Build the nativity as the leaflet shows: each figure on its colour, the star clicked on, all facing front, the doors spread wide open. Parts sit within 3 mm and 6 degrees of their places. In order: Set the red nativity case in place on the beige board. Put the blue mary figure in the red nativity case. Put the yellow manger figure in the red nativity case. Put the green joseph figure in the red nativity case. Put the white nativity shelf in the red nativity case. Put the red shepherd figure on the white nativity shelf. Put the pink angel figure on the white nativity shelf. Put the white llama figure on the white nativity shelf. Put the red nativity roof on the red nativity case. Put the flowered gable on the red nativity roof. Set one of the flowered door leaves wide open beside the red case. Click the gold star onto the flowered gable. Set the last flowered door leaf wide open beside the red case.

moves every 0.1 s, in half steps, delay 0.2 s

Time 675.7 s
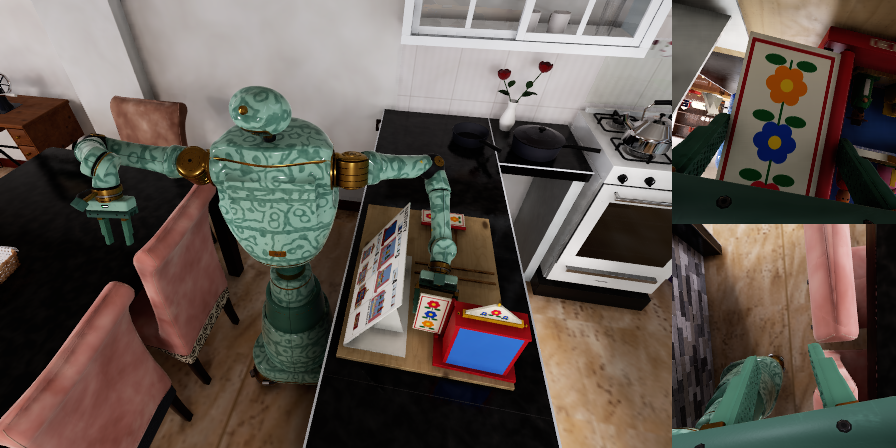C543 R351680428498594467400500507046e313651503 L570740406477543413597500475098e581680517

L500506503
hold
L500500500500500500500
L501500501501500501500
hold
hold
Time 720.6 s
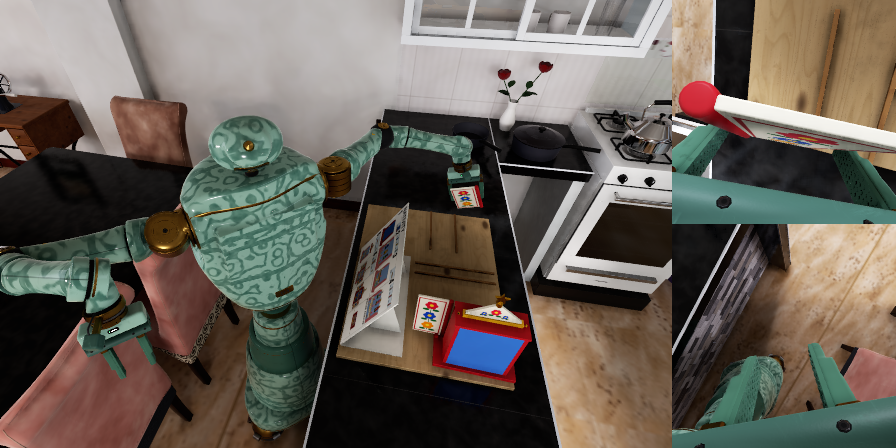C543 R398680339517594471414500450046e325650380 L625724528523594477406528522098e540664543

L442470453459492538500
L455478466469498529500e504504499
L472490482485500516500e500508500
L490498495494500505500
L499500501499500501500
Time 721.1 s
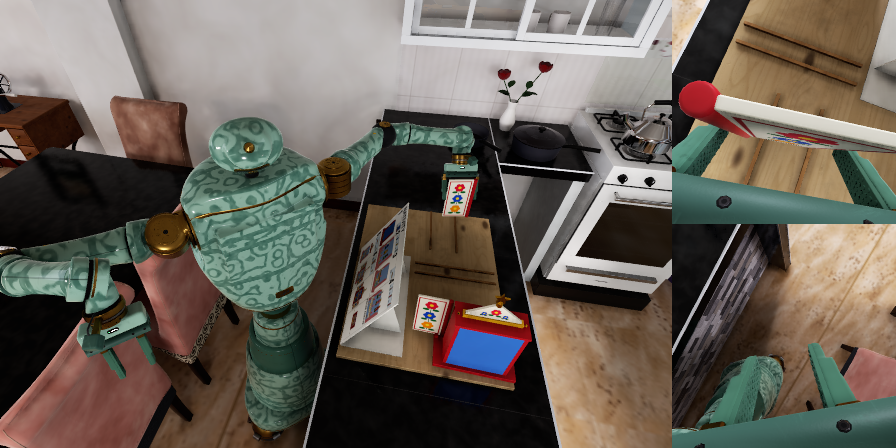C543 R398680339517594471414501450046e325651380 L611716516497584446400501507098e541664543

hold
L500500500
hold
hold
B500500497
B499501488
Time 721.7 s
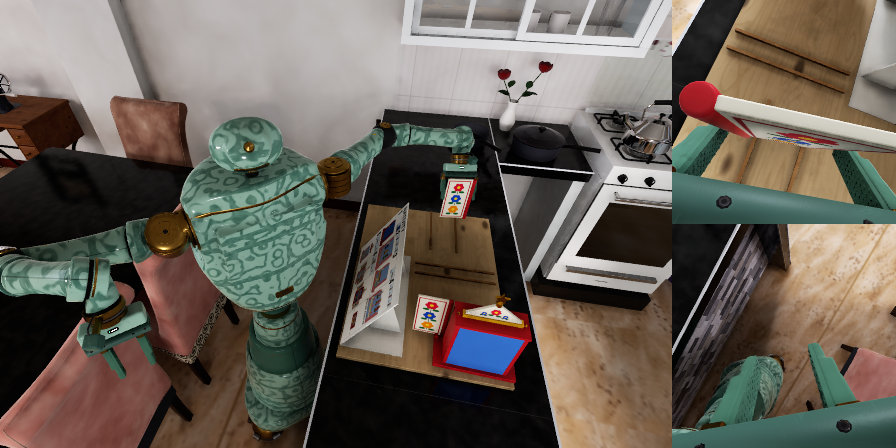C543 R398680339517594471414500450046e325651380 L611716516496584446400499507098e541665542

B499501475
B499502461
B498502449
B497503439
B497503432
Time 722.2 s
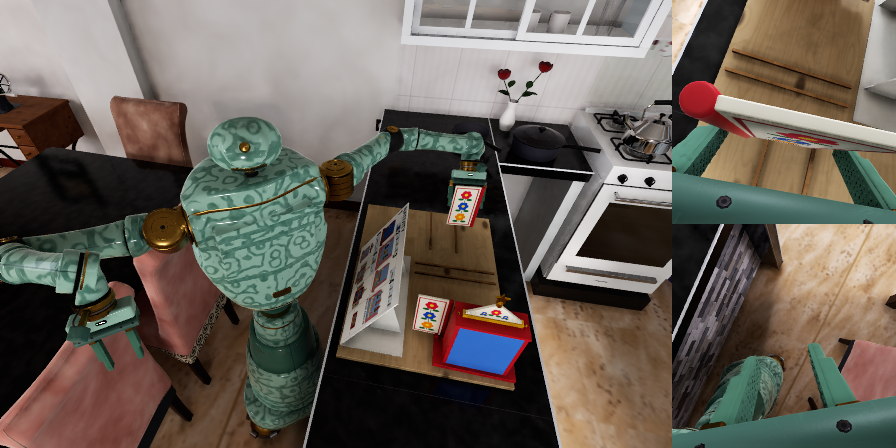C543 R386680345514594470409500459046e318651394 L617716498490584446402499517098e550665532

B497504426
B497504423
B497504423
B497504425
B497503430
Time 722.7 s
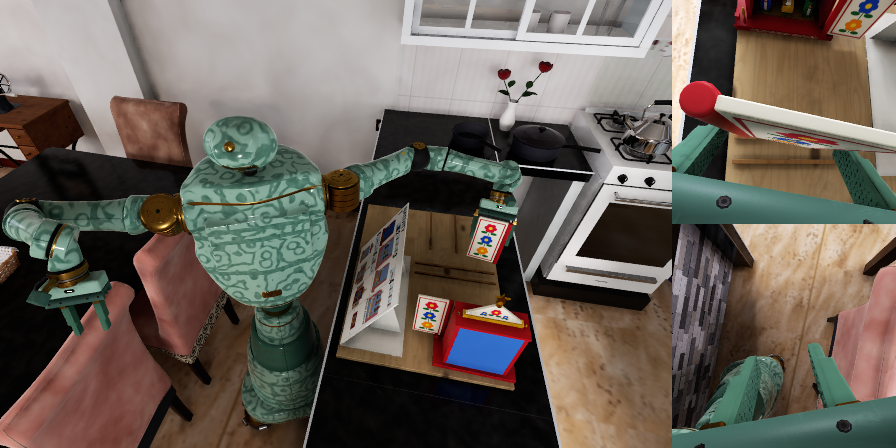C543 R360680366505594467401501485046e307651431 L623716452476584451410499543098e568665502

B497503438
B497503448
B498502459
B499501472
B500501486
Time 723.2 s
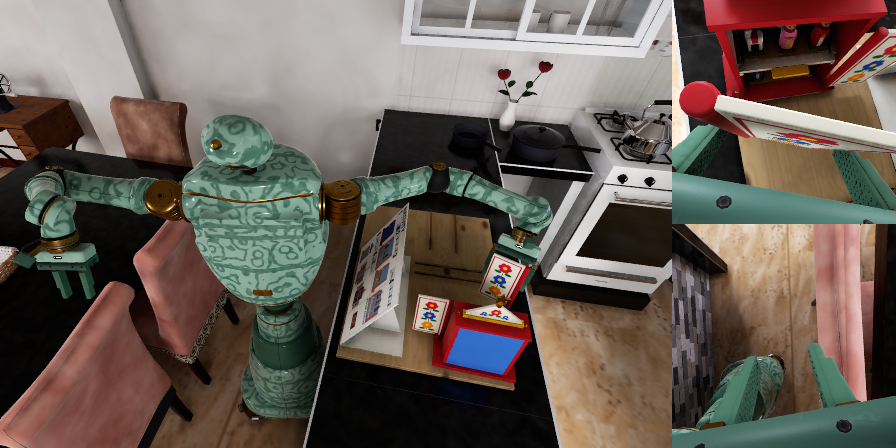C543 R344680387498594466400501506046e305651462 L619716416466584457421499561098e576664476

hold
hold
hold
hold
hold
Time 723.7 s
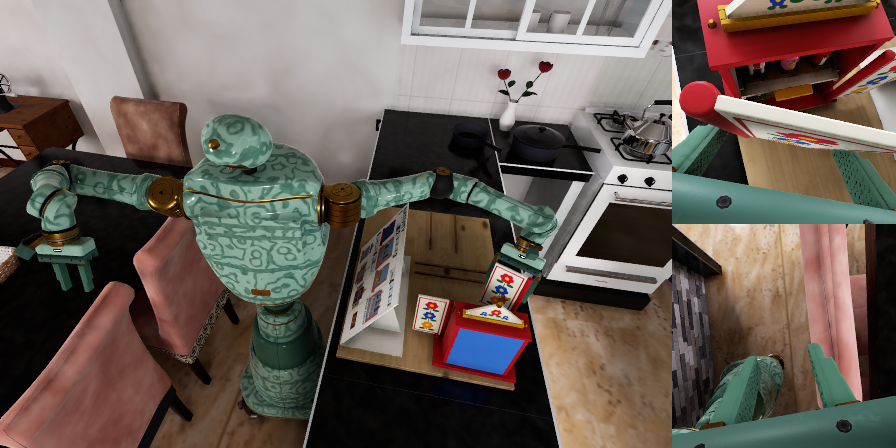C543 R342680390497594467400500509046e306651465 L618716411465584458422499563098e576665473

L496520501e498520504
L492542500e498532504
L491546487e499530496
L490536474e503518489
L490522471e505508487
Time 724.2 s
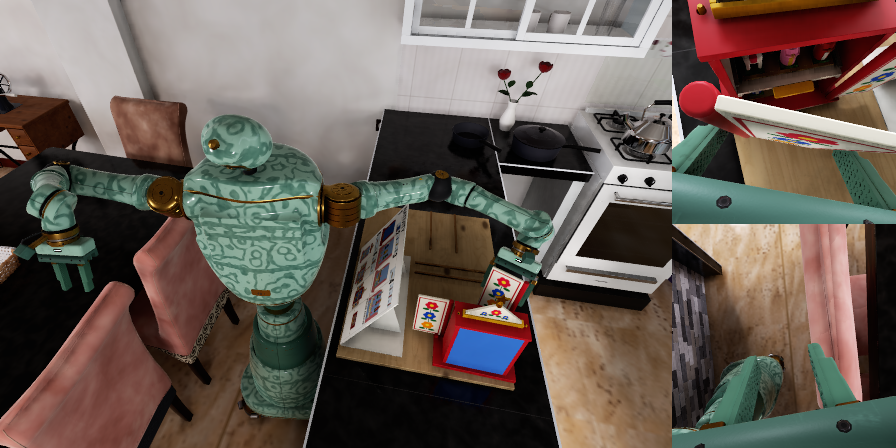C543 R342680390498594467400500509046e306652465 L617723410465584458422499563098e576669473

L492514477e505508487
L496506487
hold
hold
hold
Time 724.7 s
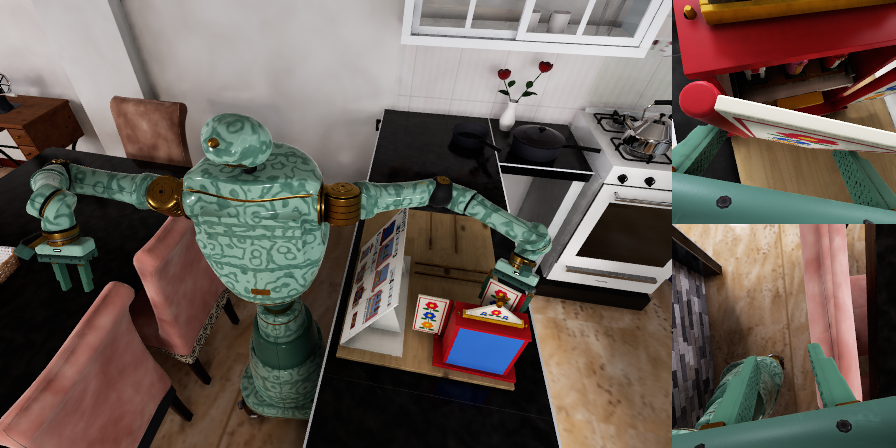C543 R342680390498594467400500509046e306650465 L615727405465584458422499563098e576671471

L508500488
L515502475
L515506472503500500500
L511510479
L506506489
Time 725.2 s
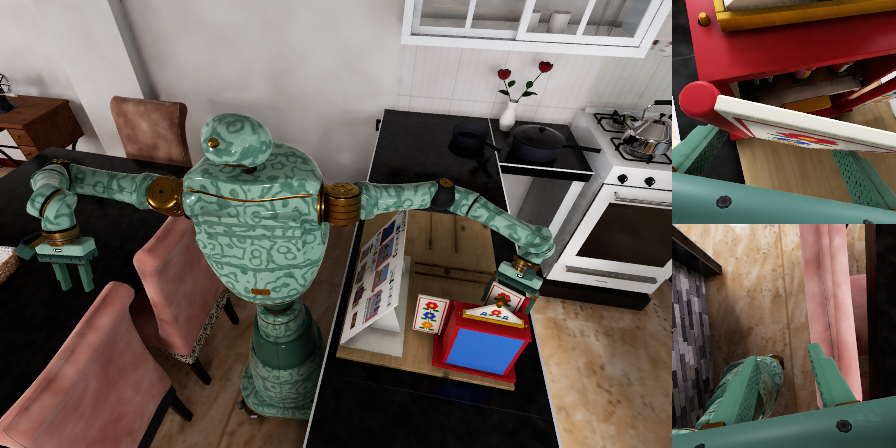C543 R342680390498594467400500509046e306650465 L618728402465584459422499563098e578671466

hold
hold
hold
L500500500
L500504500499502499500
L500506500
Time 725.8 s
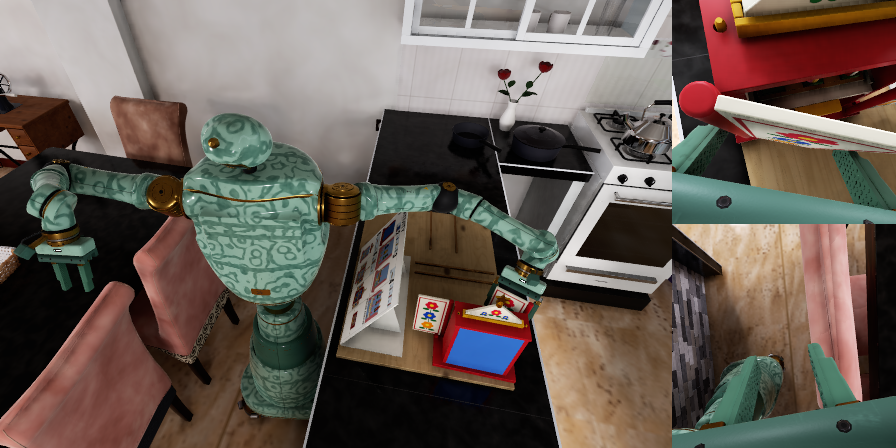C543 R342680390498594467400500509046e306650465 L618728400465584459422499563098e579671464

L499508501
L500510500
L500512500
L500510500
L500510500
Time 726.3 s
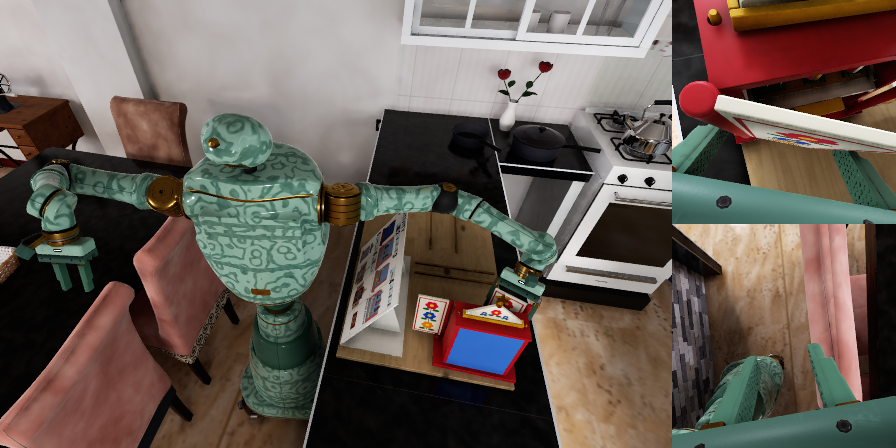C543 R342680390498594467400500509046e306650465 L618731400465584459423499564098e579672463

L500510500
L500510500
L500510500
L500512500
L500510500e499514499
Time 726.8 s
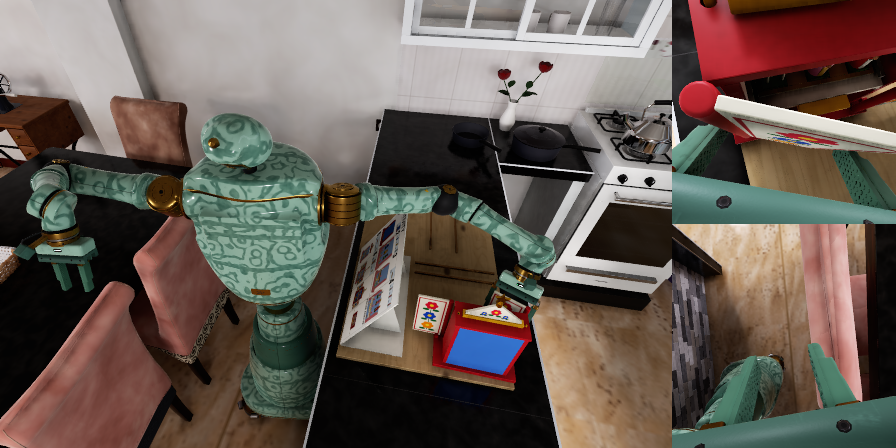C543 R342680390498594467400501509046e306650465 L618734400465584459423499564098e579673462

L500510500e497518500
L500510500e497516500
L500510500
L500512500
L500512500
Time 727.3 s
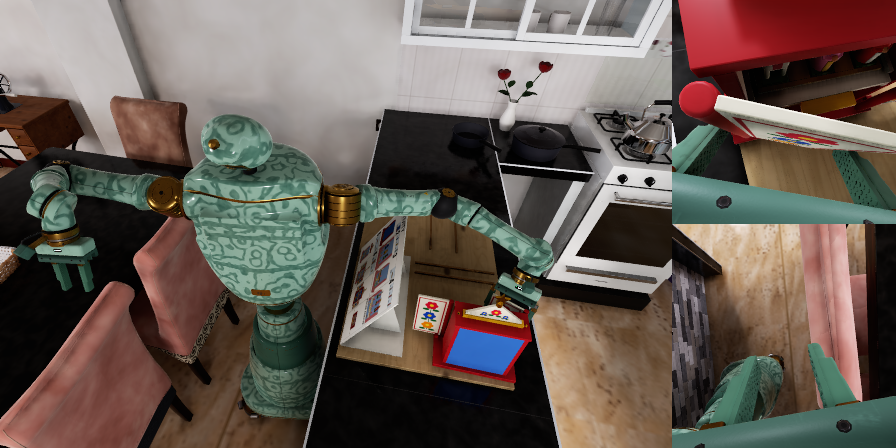C543 R342680390498594467400500509046e306651465 L618737400465584459423499564098e578676462

L500510500
L500510500
L500510500
L500510500e497516497
L500508500e496518498
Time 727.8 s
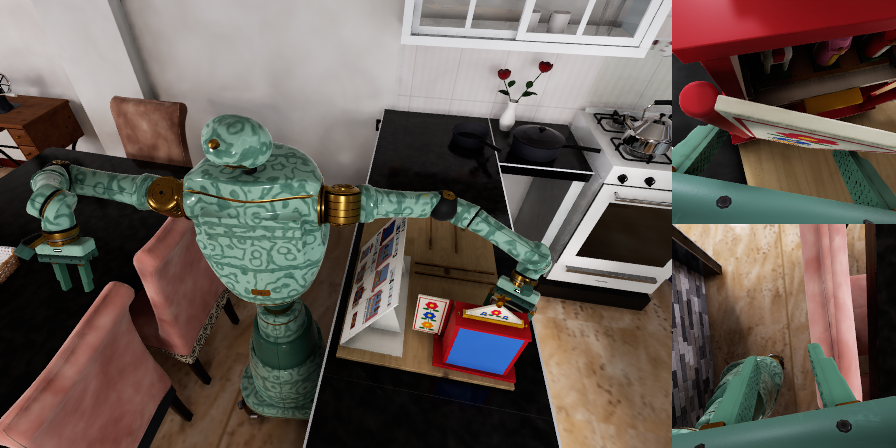C543 R342680390498594467400501509046e306651465 L618740400465584459423499564098e578677461

L500500500e501494501
Le503490500
hold
hold
hold
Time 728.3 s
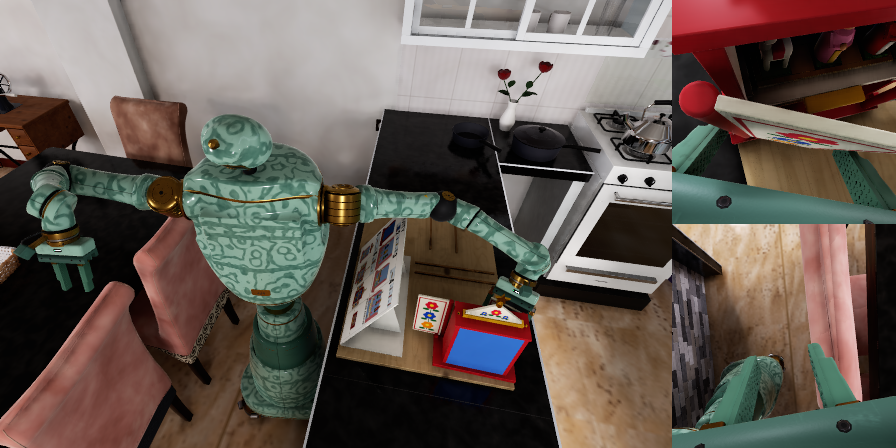C543 R342680390498594467400500509046e306651465 L618740400465584459423499564098e578678461

hold
L500500500500500500510
hold
hold
hold
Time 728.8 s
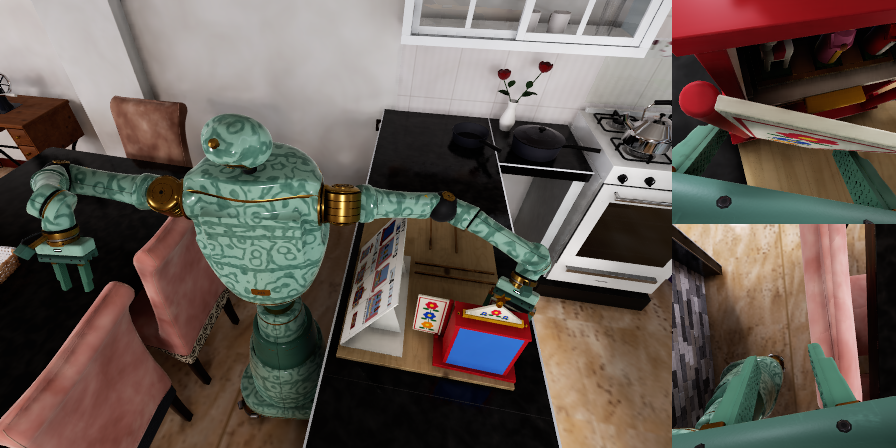C543 R342680390498594467400500509046e306651465 L618741400466584459423500564108e578678461

L500496500
L505486506
L511472515
L516456523501494501500
L520444533506486500500
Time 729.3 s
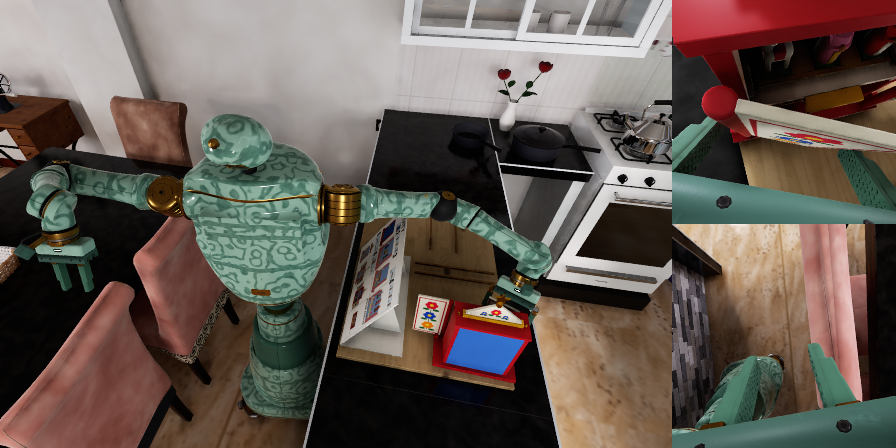C543 R342680390498594467400500509046e306651465 L619738401466584459423500564108e578677462

L521432546510472499500
L518422554516456499472
L505416550517444498500
L490418536516442496460
L469438507513444496460
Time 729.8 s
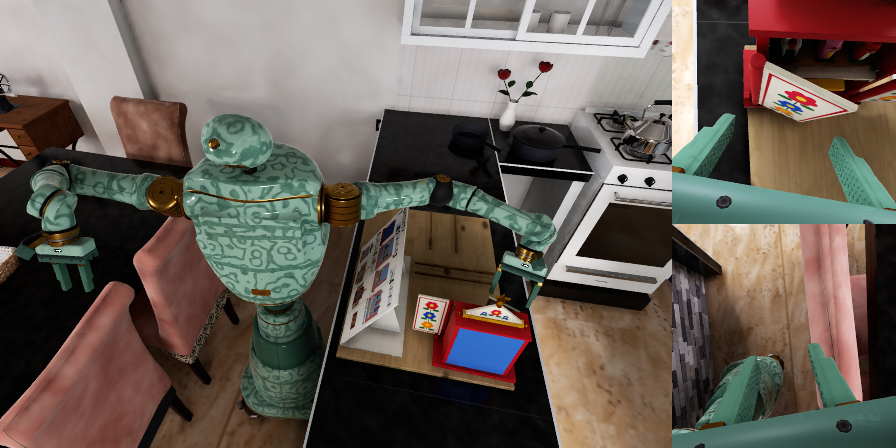C543 R342680390497594467400500509046e306651465 L624719413480589459407496537080e575667476

L451466477511446498460e474458546
L444492457507448499460e482468528
L445508450504452499500e491470511
L449518454501460499500e496476504
L460524463500468497500
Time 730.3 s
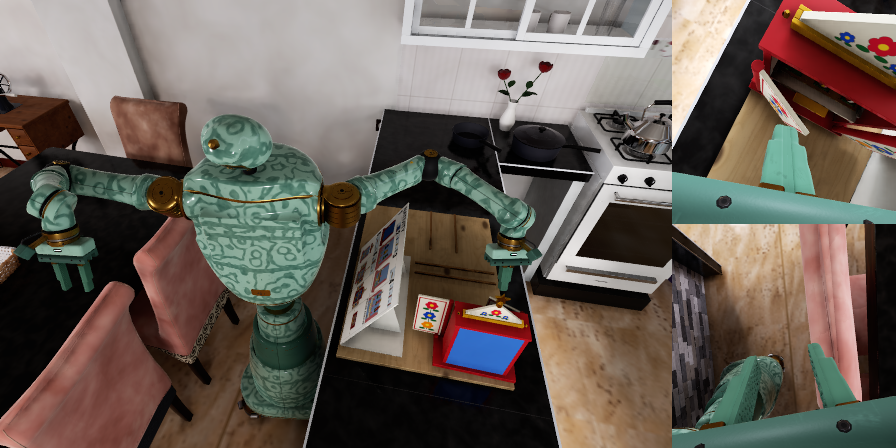C543 R342680390497594467400500509046e306651465 L612712407503593463401498488000e569656486

L477530472499480499500
L492534480500492500500
L501532486
L502524490
L500512494
